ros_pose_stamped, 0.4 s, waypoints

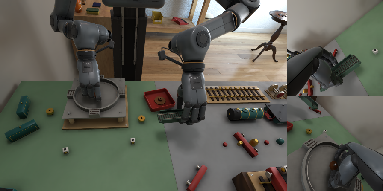R 455 -181 61, 0 0 -100, 100 2 0, 19, tips 17 21 108, 26 71 109, 6 44 74, -13 41 66. L 612 97 112, 0 0 -100, -100 3 0, 35, tips 17 -20 124, 26 -72 125, 6 -72 124, -15 -71 121. Base. Camera 903 -113 510, -68 18 -71, 17 98 9
right_pose: {position: {x: 0.4549, y: -0.1811, z: 0.0614}, orientation: {x: 0.698, y: 0.716, z: -0.001, w: 0.001}}
right_gripper: {position: 0.0194}
right_thumb: {thumb_x: 0.0174, thumb_y: 0.0214, thumb_z: 0.1075}
right_index: {index_x: 0.0261, index_y: 0.0708, index_z: 0.1092}
right_middle: {middle_x: 0.0056, middle_y: 0.0437, middle_z: 0.0745}
right_ring: {ring_x: -0.0131, ring_y: 0.0405, ring_z: 0.0661}
left_pose: {position: {x: 0.6124, y: 0.0974, z: 0.1123}, orientation: {x: -0.695, y: 0.719, z: 0.001, w: 0.003}}
left_gripper: {position: 0.0354}
left_thumb: {thumb_x: 0.0171, thumb_y: -0.0200, thumb_z: 0.1239}
left_index: {index_x: 0.0258, index_y: -0.0719, index_z: 0.1248}
left_middle: {middle_x: 0.0056, middle_y: -0.0719, middle_z: 0.1244}
left_ring: {ring_x: -0.0147, ring_y: -0.0712, ring_z: 0.1209}
base: {forward: 0.0000, left: 0.0000, turn_left: 0.000}

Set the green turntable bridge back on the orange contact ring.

right_pose: {position: {x: 0.4567, y: -0.1852, z: 0.1103}, orientation: {x: 0.697, y: 0.717, z: -0.001, w: 0.002}}
right_gripper: {position: 0.0193}
right_thumb: {thumb_x: 0.0167, thumb_y: 0.0208, thumb_z: 0.1075}
right_index: {index_x: 0.0256, index_y: 0.0710, index_z: 0.1092}
right_middle: {middle_x: 0.0056, middle_y: 0.0437, middle_z: 0.0742}
right_ring: {ring_x: -0.0131, ring_y: 0.0404, ring_z: 0.0670}
left_pose: {position: {x: 0.5986, y: 0.0732, z: 0.1148}, orientation: {x: -0.692, y: 0.722, z: 0.001, w: 0.003}}
left_gripper: {position: 0.0203}
left_thumb: {thumb_x: 0.0174, thumb_y: -0.0339, thumb_z: 0.1216}
left_index: {index_x: 0.0258, index_y: -0.0647, index_z: 0.1236}
left_middle: {middle_x: 0.0056, middle_y: -0.0681, middle_z: 0.1234}
left_ring: {ring_x: -0.0148, ring_y: -0.0687, ring_z: 0.1204}
